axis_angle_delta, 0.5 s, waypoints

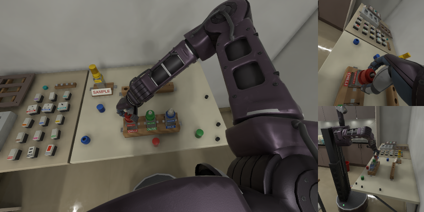R 421 6 142, -6 -9 -99, 60 79 -11, 43, tips 13 11 105, 20 66 105, 5 67 105, -8 35 49, -18 34 44. Base. Head -19 58. Camera 117 -25 655, 51 -17 -84, -32 -95 0

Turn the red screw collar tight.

position: -0.1 0.1 0.2; rotation: -0.10 0.07 0.99 17.4; gripper: 4.3; thumb: 0.0 0.1 0.0; index: 0.0 0.1 0.0; middle: 0.0 0.0 0.0; ring: 0.0 -0.1 0.5; little: 0.1 -0.1 0.5
base: 0.0 0.0 0.0
head: 0.1 0.0
